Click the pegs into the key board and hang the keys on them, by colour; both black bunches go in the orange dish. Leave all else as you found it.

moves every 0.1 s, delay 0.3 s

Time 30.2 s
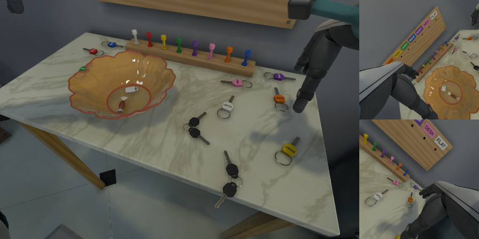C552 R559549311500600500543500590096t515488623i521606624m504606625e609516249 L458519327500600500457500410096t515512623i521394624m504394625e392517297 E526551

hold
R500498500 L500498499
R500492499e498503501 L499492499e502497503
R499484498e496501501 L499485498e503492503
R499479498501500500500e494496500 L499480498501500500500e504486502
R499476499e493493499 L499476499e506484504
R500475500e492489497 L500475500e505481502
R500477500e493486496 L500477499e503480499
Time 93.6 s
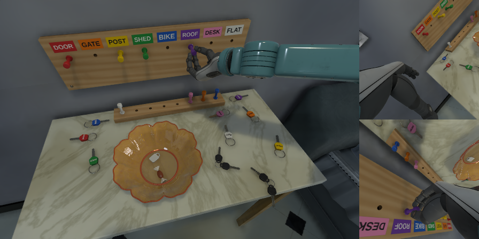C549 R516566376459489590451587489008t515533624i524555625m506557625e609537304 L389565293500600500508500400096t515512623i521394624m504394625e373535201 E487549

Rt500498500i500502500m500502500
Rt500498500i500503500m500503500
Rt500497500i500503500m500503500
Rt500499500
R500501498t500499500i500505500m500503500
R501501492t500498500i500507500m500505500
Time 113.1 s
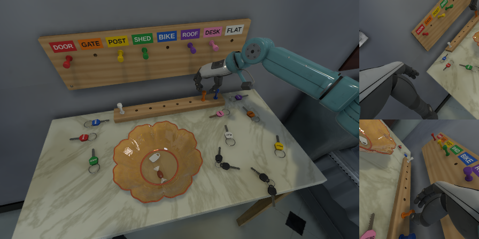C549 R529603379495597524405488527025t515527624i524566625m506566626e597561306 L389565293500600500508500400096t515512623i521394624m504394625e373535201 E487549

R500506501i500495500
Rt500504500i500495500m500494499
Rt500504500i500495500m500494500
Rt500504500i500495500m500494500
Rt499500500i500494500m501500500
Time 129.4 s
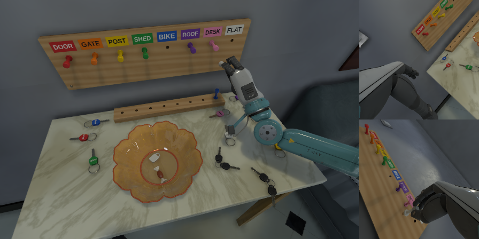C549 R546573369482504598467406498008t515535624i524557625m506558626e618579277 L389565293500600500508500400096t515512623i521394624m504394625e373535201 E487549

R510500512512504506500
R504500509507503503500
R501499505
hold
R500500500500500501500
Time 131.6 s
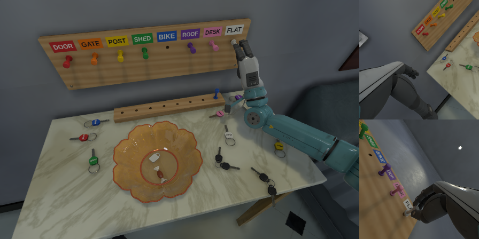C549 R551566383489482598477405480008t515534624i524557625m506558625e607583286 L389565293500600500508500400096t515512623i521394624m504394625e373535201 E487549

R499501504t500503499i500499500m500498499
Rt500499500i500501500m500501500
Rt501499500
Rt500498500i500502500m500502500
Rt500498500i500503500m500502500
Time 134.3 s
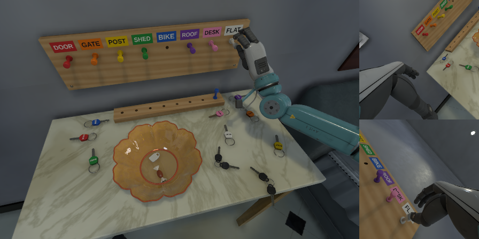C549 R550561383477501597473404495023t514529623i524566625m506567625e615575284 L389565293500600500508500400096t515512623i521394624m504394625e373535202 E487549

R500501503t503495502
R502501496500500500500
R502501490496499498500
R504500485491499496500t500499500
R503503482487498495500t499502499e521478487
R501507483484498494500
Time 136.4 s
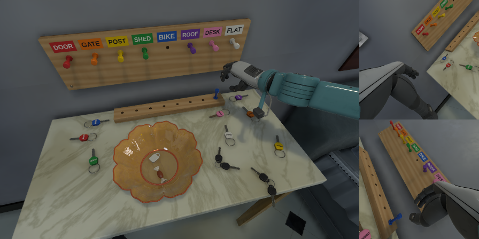C549 R546592372485584552439451562025t516527624i524566625m506567625e624551287 L389565293500600499508500400096t515512623i521394624m504394625e373535201 E487549

R493514518484498494500e474483528
R494509515489498496500
R496505511495499498500
R499503505498500500500
R500501501
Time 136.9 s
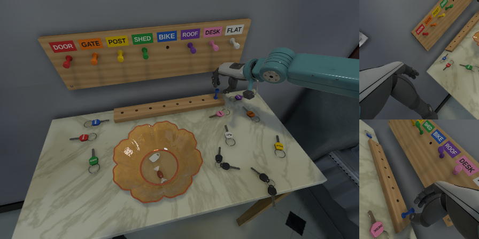C549 R543601379494596527433476570025t516527624i524566625m506567625e614545299 L389565293500600499508499400096t515512623i521394624m504394625e373535201 E487549

R500500500500500500500
hold
hold
R499506504
R498512508
R499514508
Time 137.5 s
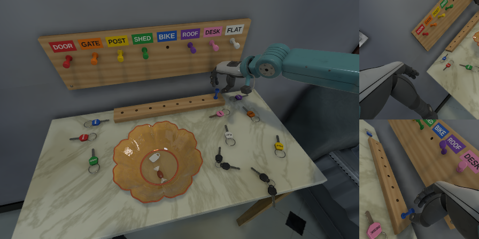C549 R542601381494597524432479570025t516527624i524566625m506567625e610544302 L389565293500600500508500400096t515512623i521394624m504394625e373535201 E487549

R499512505t500502500i500498500m500497500
R500509502t500504500i500496500m500495500
R500506501
Rt499504500i500496500m500495500
R500501500t499503500i500496500m500495500
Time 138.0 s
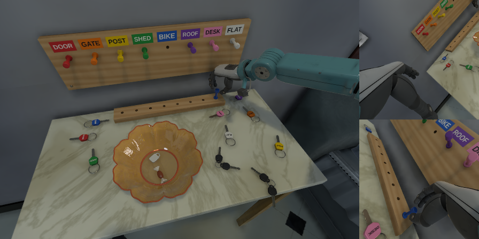C549 R542607383494597524432479570025t516527624i524566625m506566625e607546304 L389565293500600499508499400096t515512623i521394624m504394625e373535201 E487549

Rt500503500i500496500m500495500
Rt500504500i500496500m500495500
Rt500499500i500496500m500500499
Ri500496500m500501499
R500500500i500495500
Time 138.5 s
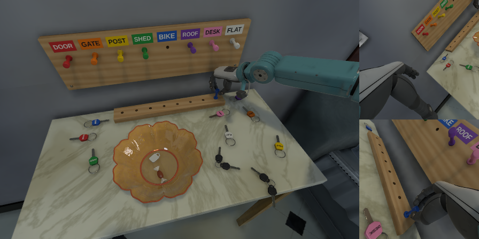C549 R542608384494597524432479570013t515532624i524560625m507559626e607547304 L389565293500600500508500400096t515512623i521394624m504394625e373535201 E487549

R500497500t500503500i499500500m500499500
R500493500t501508498i499499499m500496499
R500488500t501509498
R500484497i500498499
R498477485t500507498i500497499m499496499
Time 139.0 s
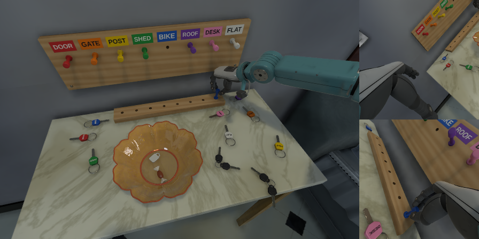C549 R542608384494597524432479570012t515530624i524556626m507559625e607547304 L389565293500600499508499400096t515512623i521394624m504394625e373535201 E487549

R496472472501500500500t501509498i499496499
R492473470507498500500m499496498
R488480475513496499500t501510497i499496498m500495497
R485485480517495499500t500508498m500496498
R485486483518495499500
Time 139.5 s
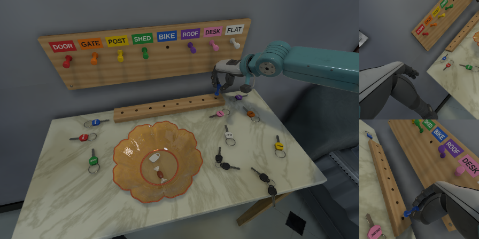C549 R541598378494597525432478570009t515533624i524557625m506558625e612543301 L389565293500600499508499400096t515512623i521394624m504394625e373535201 E487549

R483487484519495500500i499497499
R482487485519495500500e503511495
R481488486519495499500
R480488488519495499500
R478489489520495499500
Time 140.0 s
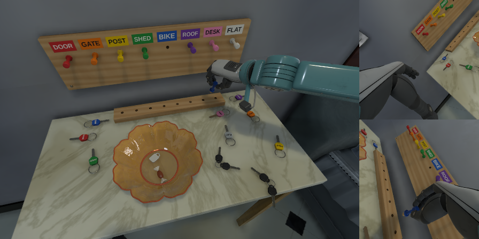C549 R533588368492585552427460555009t515533624i524556625m506558625e618547295 L389565293500600499508500400096t515512623i521394624m504394625e373535201 E487549

R478489490520495499500
R479490491519495499500
R479491492519495500500
R479492493519495500500
R479493495520495499500e488517503
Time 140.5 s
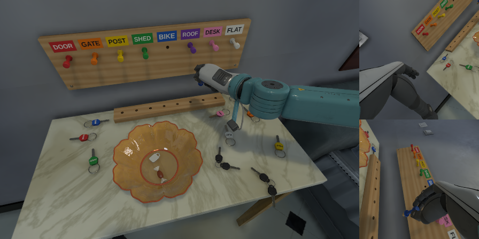C549 R522581362487562577422445531009t515533624i523557625m506558625e616555294 L389565293500600499508499400096t515512623i521394624m504394625e373535201 E487549

R479493497520495499500
R480494497519495499500
R482495499519495499500
R484496501520495499500
R485497503520495499500
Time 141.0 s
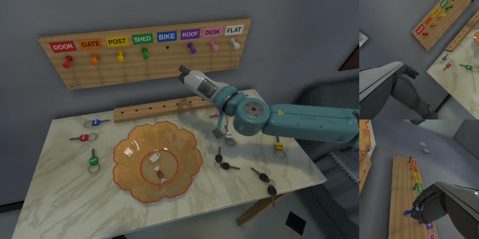C549 R511576359479532592420440503009t515533624i523557625m506558625e610565296 L389565293500600500508500400096t515512623i521394624m504394625e373535201 E487549

R487497504519495499500e487510504
R489499505519495499500e487505506
R491499507519495499500e487501508
R493500507514496500500t499508497
R495500506508497500500
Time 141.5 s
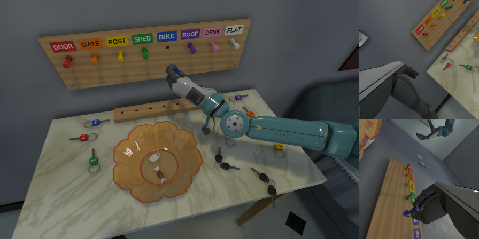C549 R501572360470496595421446473009t515533624i523557625m506558625e602574297 L389565293500600499508499400096t515512623i521394624m504394625e373535201 E487549

R498499504504499500500
hold
hold
hold
hold
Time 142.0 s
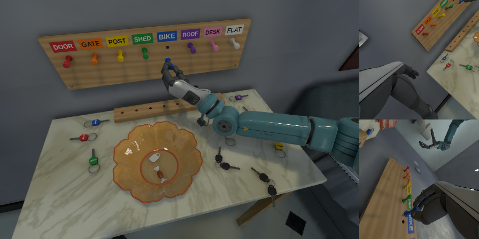C549 R498571363465479591422452460009t514533624i523557625m506558625e598573299 L389565293500600499508499400096t515512623i521394624m504394625e373535201 E487549

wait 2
R502494508500504500500
R503488514500507500500
R501489513
R498493508
R496495506
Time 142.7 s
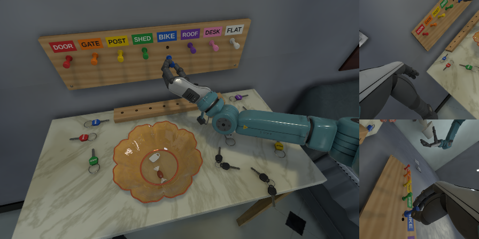C549 R499570365469479593421452462009t514533624i523557625m506558625e598573300 L389565293500600499508500400096t515512623i521394624m504394625e373535201 E487549

R496495505
R498498505
R500501505
hold
hold
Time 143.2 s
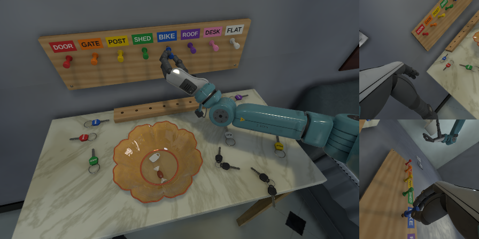C549 R498566369471479593420452464009t514533624i523557625m506558625e596573301 L389565293500600499508500400096t515512623i521394624m504394625e373535201 E487549

Rt500509498m500495498
Rt500508498i500497499
Rt500510498i500496499
Rt500511497m500494498
Rt501512496m500494497
R499500503
R499500504t500508498m499495498
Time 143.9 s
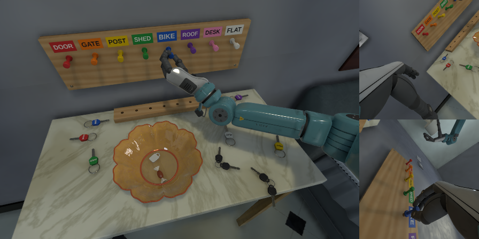C549 R498566370471479593420452464009t514533624i524556625m506558625e595573302 L389565293500600500508500400096t515512623i521394624m504394625e373535201 E487549

Rt500502500i500499500m500498500
Rt500499500i500501500m500500501
Rt500499500i500502500m500501500
Rt500498500i500502500m500502500
Rt500497500i500503500m500503500
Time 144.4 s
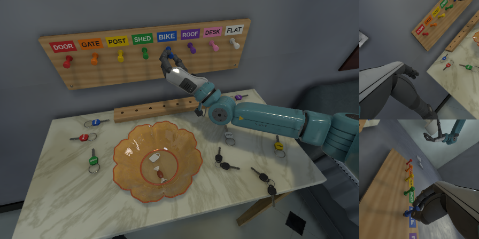C549 R498566371471479593420452464010t514533624i524557625m506559625e595573302 L389565293500600500508500400096t515512623i521394624m504394625e373535201 E487549

Rt500497500i500503500m500504500
hold
Rt501500500i500503500
Ri500503500
R500500499t501498500i500505500m500503500
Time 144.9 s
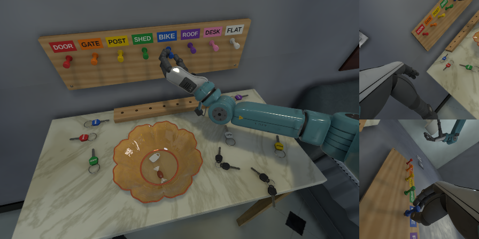C549 R498566371471479593420452465017t514530624i524560625m506562625e595573302 L389565293500600499508499400096t515512623i521394624m504394625e373535201 E487549

R501500493i500505500
R502499487499501499500t500497500m500503500
R499496489494503498500
R494492493489504497500
R490490494487504497500
R490491495487503496500
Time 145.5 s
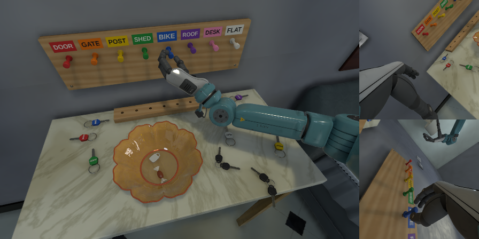C549 R498566368472481594419452466024t515527624i524567625m506566625e597574300 L389565293500600499508500400096t515512623i521394624m504394625e373535201 E487549

R493495500492502497500
R497499505
R499501509499500500500
R500500512
R500500513
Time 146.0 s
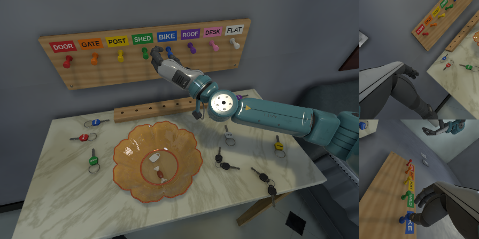C549 R495563366477499597415452479025t515527624i524567625m506567625e596572302 L389565293500600500508500400096t515512623i521394624m504394625e373535201 E487549

R501499515t500499501
hold
hold
Rt501498501
hold
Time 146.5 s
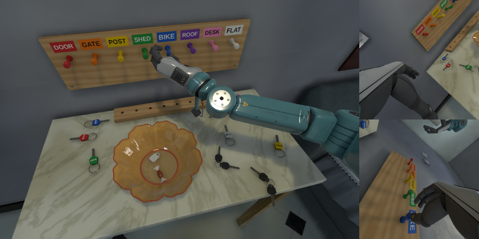C549 R494563369477501597415452480024t514528624i524567625m506567625e595572303 L389565293500600500508500400096t515512623i521394624m504394625e373535202 E487549

Rt502498501
R500500504
R502501495t502497501
R505501480e511498495
R508499465t500499500e516498492
R509499459t499501499e517500490
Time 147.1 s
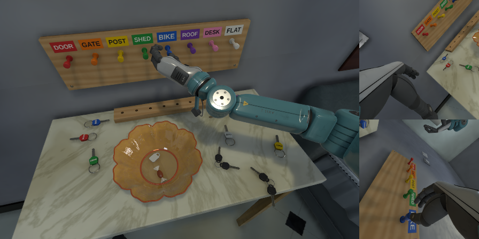C549 R494563369477501597415452481024t515528624i524567625m506567625e595571303 L389565293500600500508500400096t515512623i521394624m504394625e373535201 E487549

R509501461e515501489
R507501471
R505500481
R502501490
R500500497
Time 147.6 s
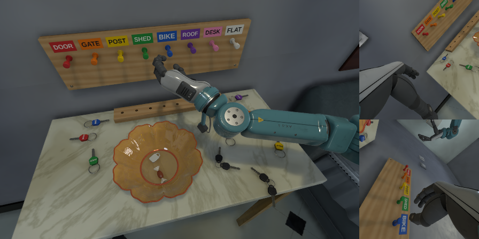C549 R498563352477501597415452480026t515526624i524567625m506567625e602571298 L389565293500600500508500400096t515512623i521394624m504394625e373535201 E487549

hold
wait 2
Rt500496501i499506502m500496498
Rt499484503i497518503m499484486
Rt500471501i494530501m499479469
Rt501468498i495530497m500482458
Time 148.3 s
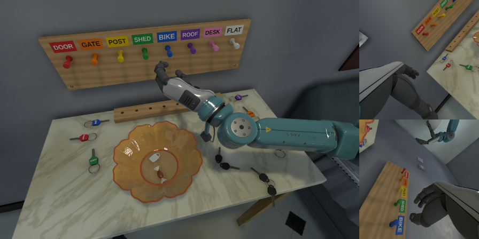C549 R499563347477500597415452480025t515527624i524567625m506567625e604572297 L389565293500600499508500400096t515512623i521394624m504394625e373535201 E487549

Rt501475496i494522495m501492465
Rm501497483
Rm500498493
Ri499501500m500500496
hold
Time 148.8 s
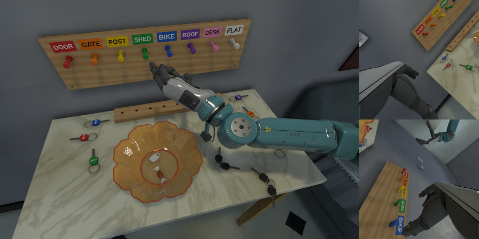C549 R499563347477500597415452480067t515492624i517603624m506544580e604572297 L389565293500600499508500400096t515512623i521394624m504394625e373535201 E487549

hold
R501500501495504501500t500504501i500498500
R504501502490509501500t500513502i500494502
R508505503487511501500t500516500i500489501
R514509506486512501500t500515496i500485499
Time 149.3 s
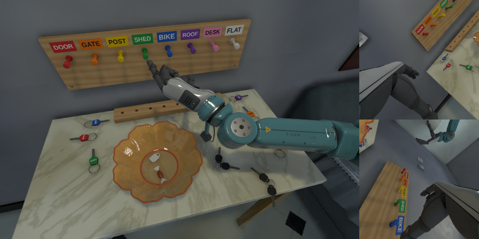C549 R500563347478501597415451481072t515488623i516606624m506544574e604572297 L389565293500600499508500400096t515512623i521394624m504394625e373535201 E487549

R521512509486513501500t500512489i500487496
R525515511486513501500t500512484i499489489e505496500
R529519513485513501500t500510487i500489484
R533522515485513502500t501510492i501489487
R537524517485513502500t500504497i501490493
